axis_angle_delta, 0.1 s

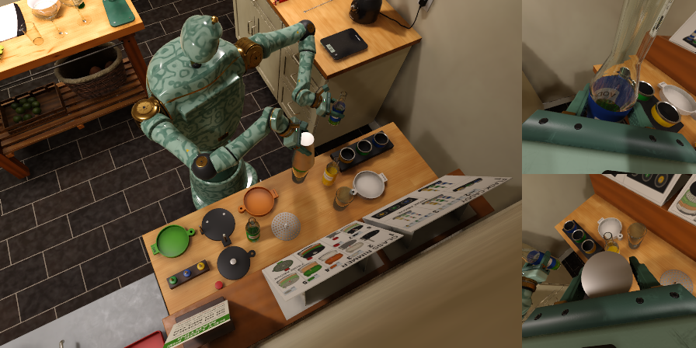R 498 174 308, 51 47 -72, 68 -74 -1, 70. L 409 507 142, 70 62 -34, 66 -75 -2, 57. Base. Camera 895 -412 1444, -33 29 -90, 66 76 0

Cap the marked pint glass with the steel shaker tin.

right position: 0.4 -0.1 -1.6; rotation: 0.45 -0.87 -0.18 0.2; gripper: 6.0
left position: -0.1 0.0 0.1; rotation: 0.52 -0.85 -0.05 0.1; gripper: 4.7
base: 0.0 0.0 0.0
